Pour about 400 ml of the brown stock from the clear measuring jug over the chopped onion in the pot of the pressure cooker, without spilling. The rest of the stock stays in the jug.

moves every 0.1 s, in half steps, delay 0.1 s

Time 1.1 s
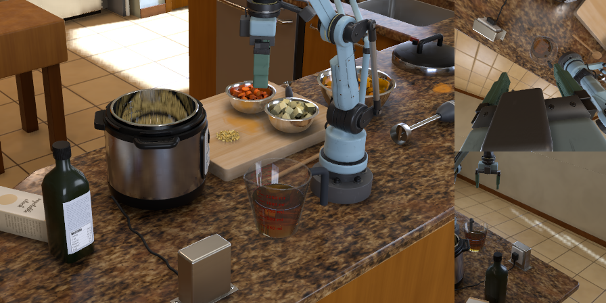C529 R519654606500600500509500600094

hold
R504504502
R509510504500498500500
R518520510501496498500
R530534517501494498500
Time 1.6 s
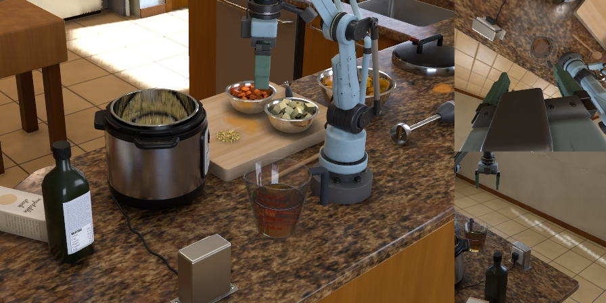C529 R520655607500600500509500600094

R544550525499492497500
R556566533499488497500
R565580537500486496500
R571588542500486496500
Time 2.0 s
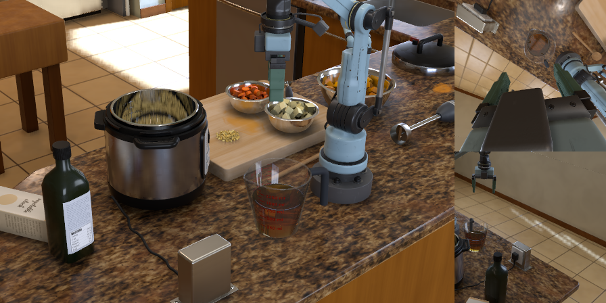C529 R529665612502600500502500600094

R575592543501486494500
R575592543501486494500
R572596540502484494500
R569598541502484496500
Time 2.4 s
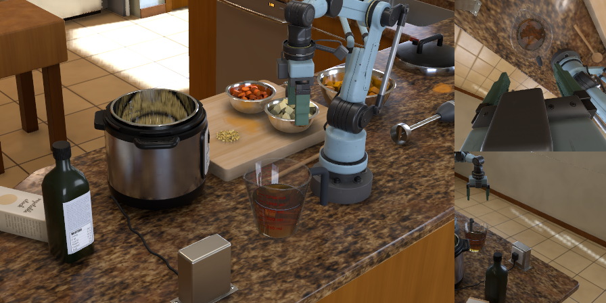C529 R543682619505600500493500600094

R564598539502484496500
R557594534501484494500
R545586526501484494500
R531574518501484494500
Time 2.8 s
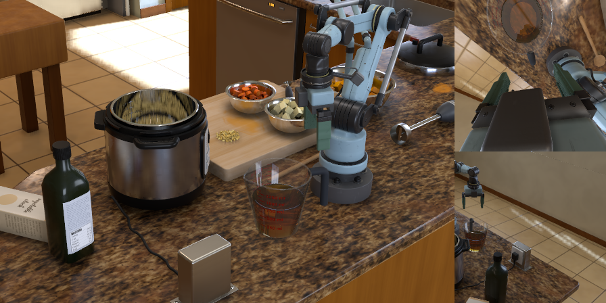C529 R554701626507600501483500598094

R517556512502488496500
R508538506502492496500
R502520501501496498500
R500508500
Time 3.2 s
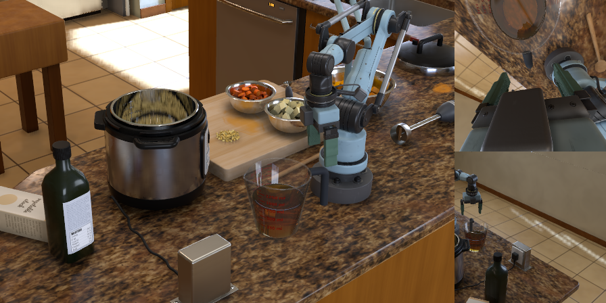C529 R558711628509600503476500597094

R500502500500498500500
R500500500
hold
R498502499
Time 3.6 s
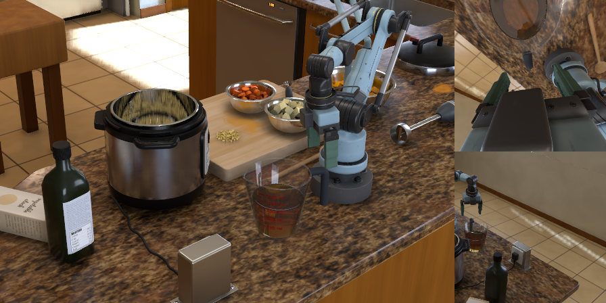C529 R558712628510599503474500597094

R498510499
R496520498499500502496
R494540498496500505500
R491560496495500507472
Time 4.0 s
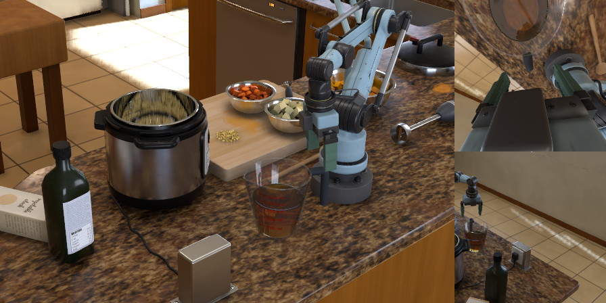C529 R557714628509600502474500597094

R487578494494502508500
R485584494496502509473
R485576495498500510500
R488560497499500508493
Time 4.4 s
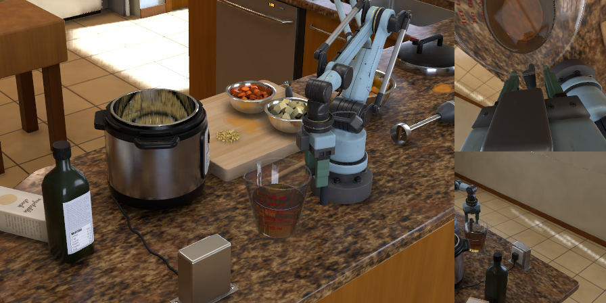C529 R555729627504600499475502597052

R490540498498500506500
R494526498
hold
R500504500
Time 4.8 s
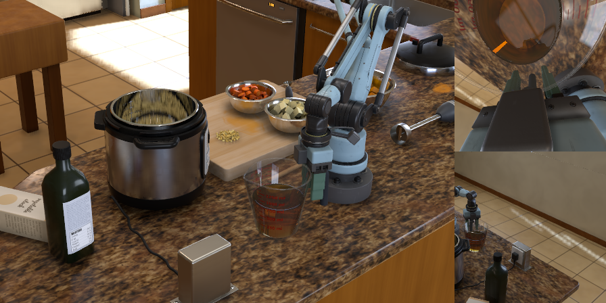C529 R553736627501600498475502597046

R500500500
R500500500500500500460
R500500500500500500460
R500500500500500500460
hold
R500500500500500500461
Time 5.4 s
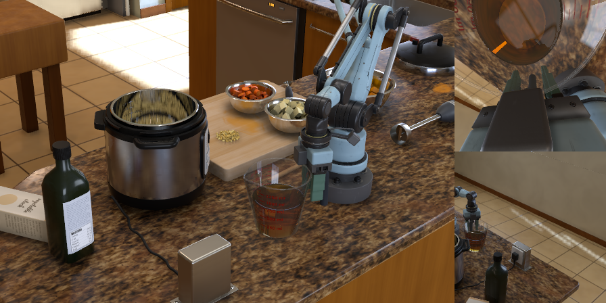C529 R553736627501600498475502597045

hold
hold
hold
hold
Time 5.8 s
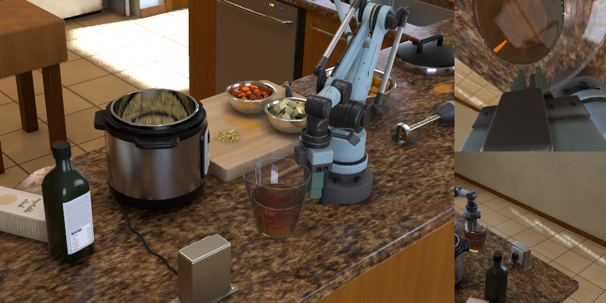C529 R553736627501600498474502597023

hold
R492492499500500504500
R484484497499500508500
R473476493497500512500
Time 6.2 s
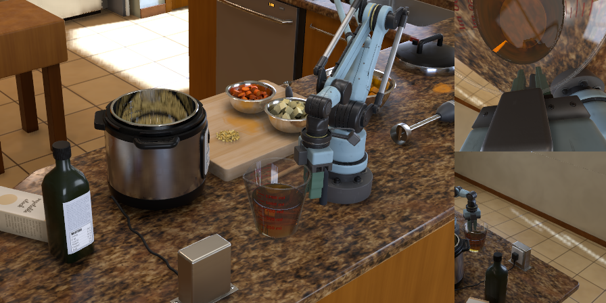C529 R553736627500600499474501597023

R465472491497502516500
R455462487497502523500
R449446487495502526500
R454418485495504522500
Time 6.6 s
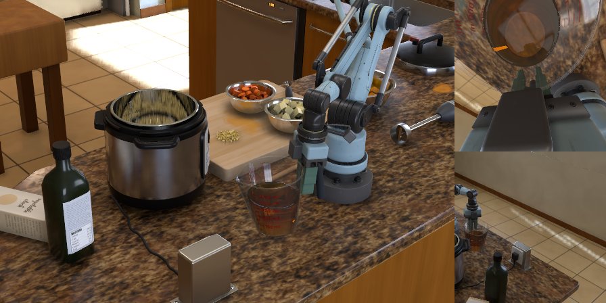C529 R547732625492600498475500597023

R466392488496508514500
R472378488499518506500
R468376488500526504500
R458378486500532500500
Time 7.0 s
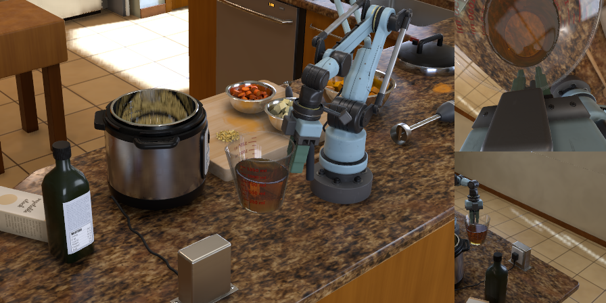C529 R540714623484599497480500598023

R451382483499534497500
R443388482499538493500
R436394481499540493500
R432404481498540490500
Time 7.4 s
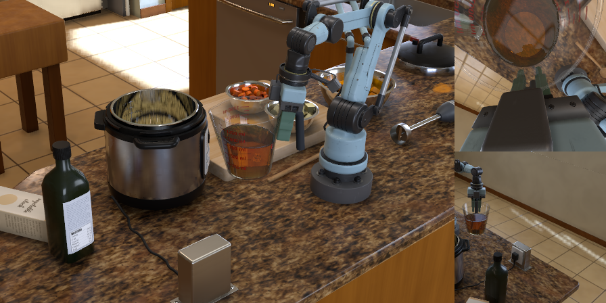C529 R532693620488599500503500600023

R429412482498538488500
R430424485495538487500
R429432489495538487500
R430442491493538486500
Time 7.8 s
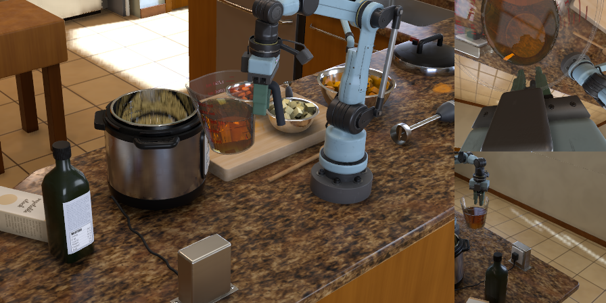C529 R519676617499600500528500596023

R429452493494536484500
R432460497489536484500
R433468499489536484500
R437474503488536486500
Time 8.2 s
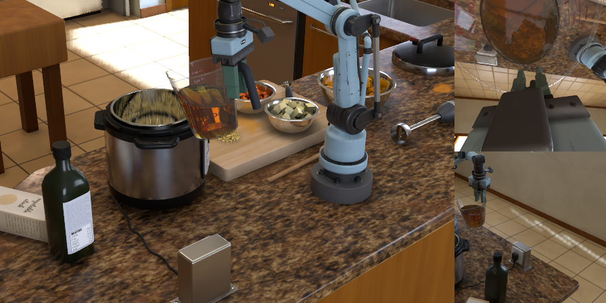C529 R506667615511599493551500586023

R439482506488536486500
R446488509488536488500
R451494512488536488500
R461498514489534491500
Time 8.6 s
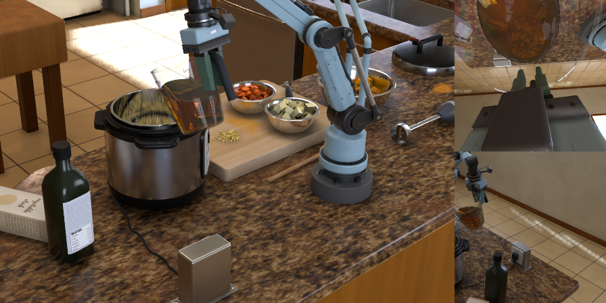C529 R494664616519596481570501572023

R468502514491530492500
R479504513493522495500
R486504512496518498500
R492502508500512500500
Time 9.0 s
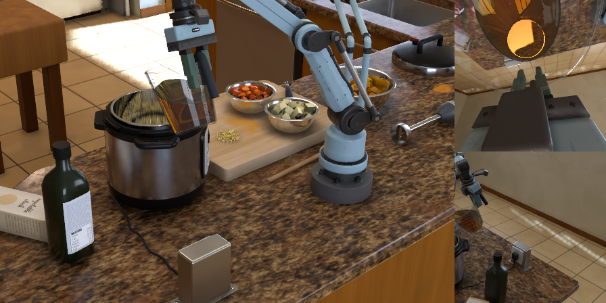C529 R488665618521593469583500556023

R493500506500508500500
R497498503502504501500
hold
hold
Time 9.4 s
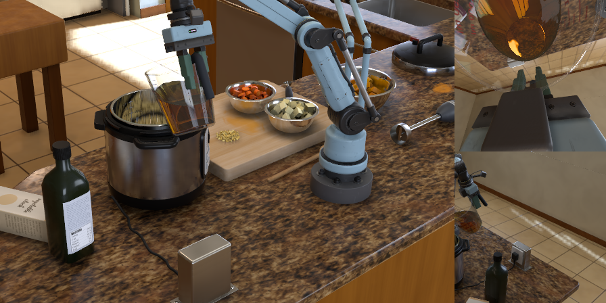C529 R487666619520592466586500551023

hold
hold
hold
hold
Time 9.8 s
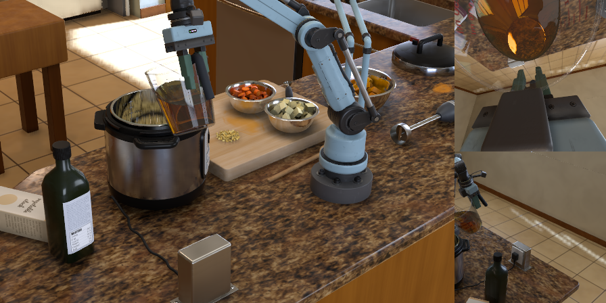C529 R487666619519592466586500551023

hold
hold
hold
hold
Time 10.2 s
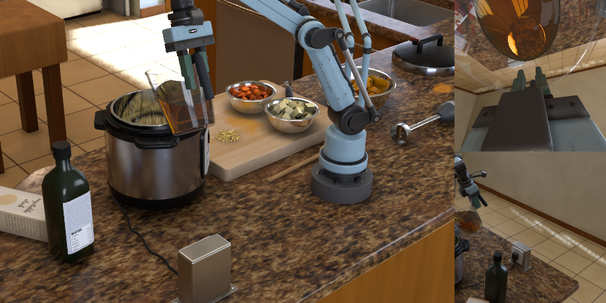C529 R487666619519592466586500551023

hold
hold
hold
hold
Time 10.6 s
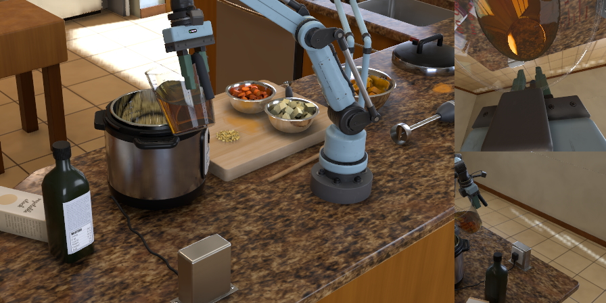C529 R487666619519592466586500551023

hold
hold
hold
hold
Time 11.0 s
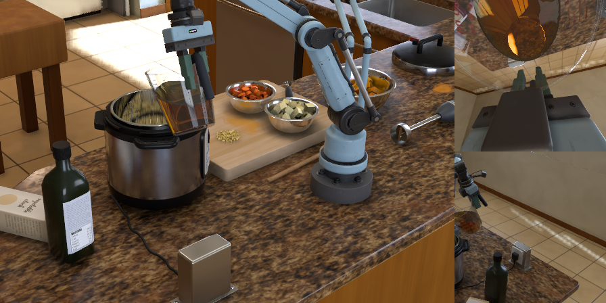C529 R487666619519592466586500551023

R498494504497500497500
R498490506492500494500
R497488507486500492500
R496486509484500491500
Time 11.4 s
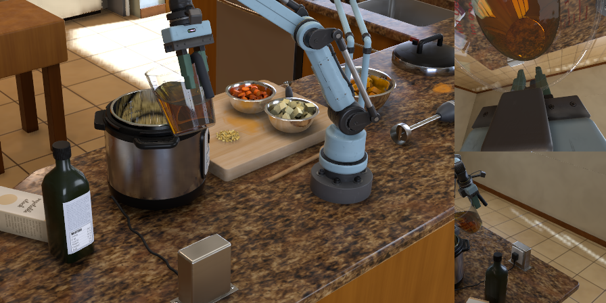C529 R487665620522591464586500551023

R496490509484500491500
R495494511484500491500
R496498509486500492500
R496500509488500493500
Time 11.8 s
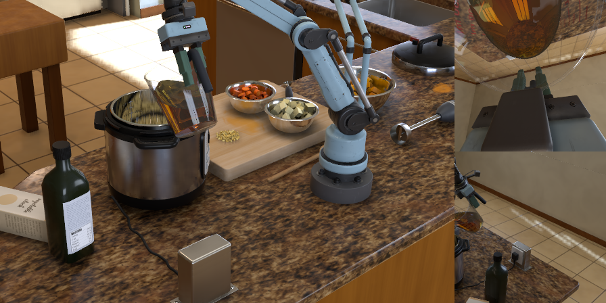C529 R486664621527584453586500551023

R494502508490500493500
R494504508490500493500
R493500510490500493500
R495496511490500493500
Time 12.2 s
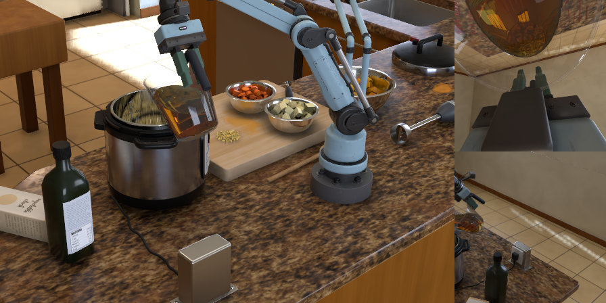C529 R485665622532578446586500551023

R496494509491500496500
R496494509491500496500
R495496507493500497500
R494496508493500495500
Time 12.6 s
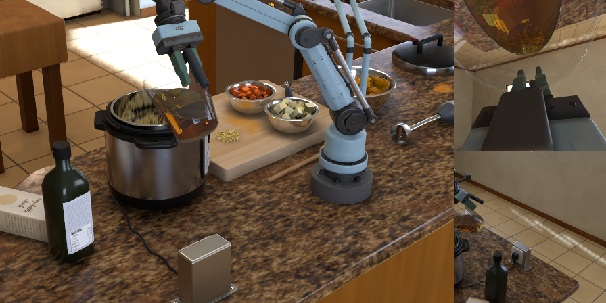C529 R484665624535573441586500551023

R497496507493500495500
R497496507493500495500
R498498506
R497498503496500498500
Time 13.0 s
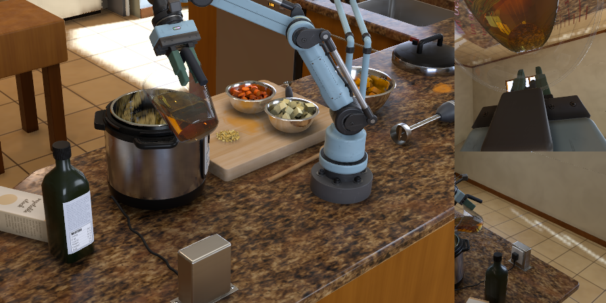C529 R484665625537568437586500551023

R498498504
R498498504498500499500
hold
hold
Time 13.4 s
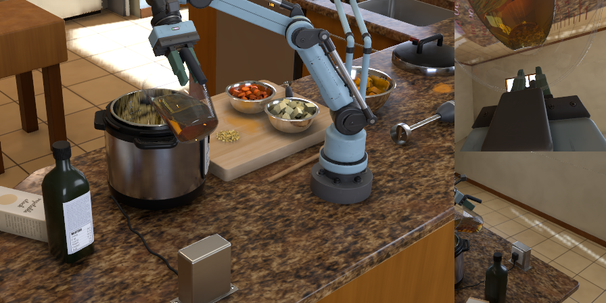C529 R483665626538567436586500551023

hold
hold
hold
hold
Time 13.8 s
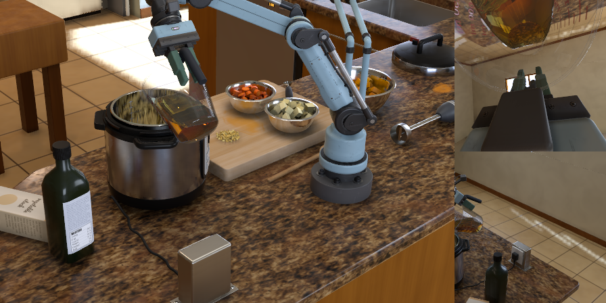C529 R483665626538567436586500551023

hold
hold
hold
hold
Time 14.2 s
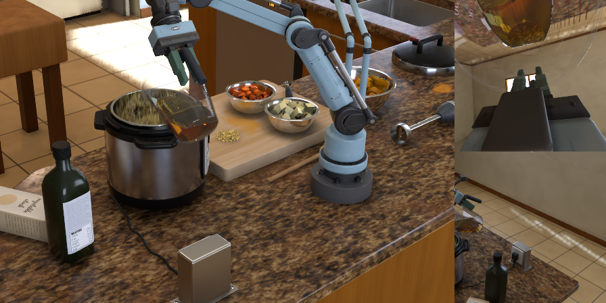C529 R483665626538567436586500551023

hold
hold
hold
hold
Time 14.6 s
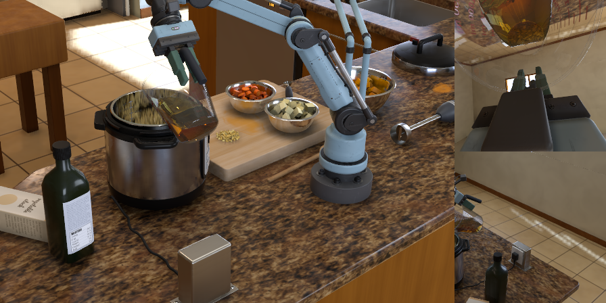C529 R483665626538567436586500551023

hold
hold
hold
R500498500
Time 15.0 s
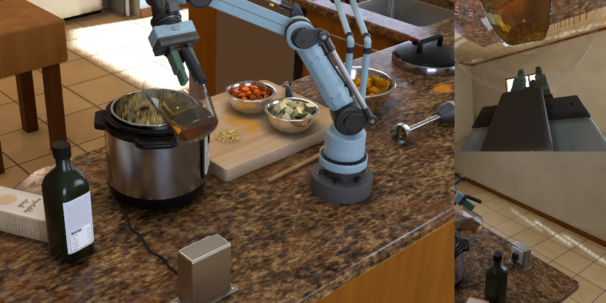C529 R483665626538567436586500551023

R502498494507500505500
R507498490514500508500
R510496482522500514500
R512494481528500516500
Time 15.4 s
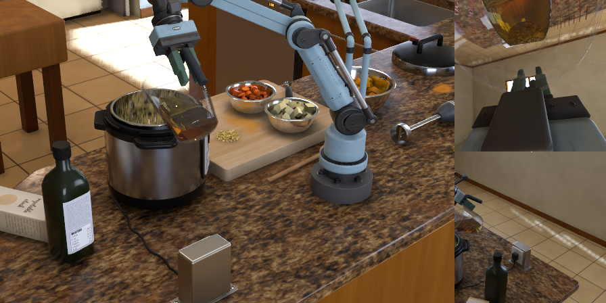C529 R484665625536570439586500551023

R513492480531500518500
R512494481531500518500
R509500484528500516500
R507504490522500514500
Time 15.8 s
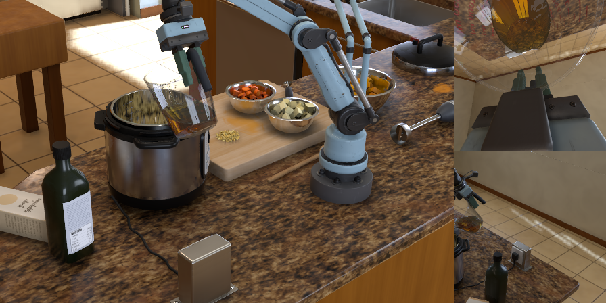C529 R486664621527584454586500551023

hold
hold
hold
R499498502502500501500
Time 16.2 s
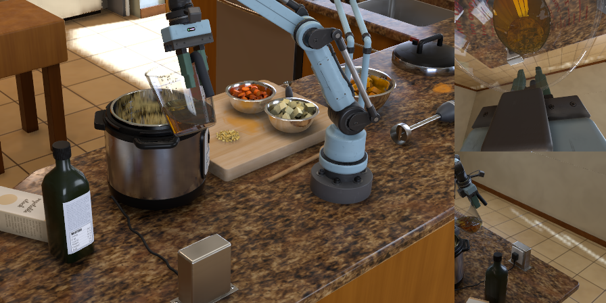C529 R487665620522590462586500551023

hold
hold
R500498500
hold
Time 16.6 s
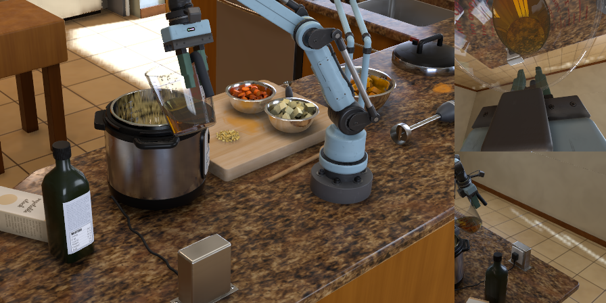C529 R487665620522590463586500551023

hold
hold
hold
hold
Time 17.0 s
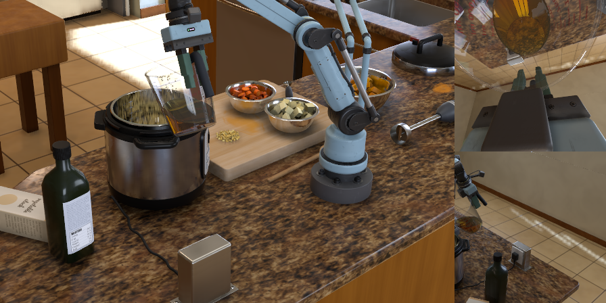C529 R487665620522590463586500551023

hold
hold
hold
hold
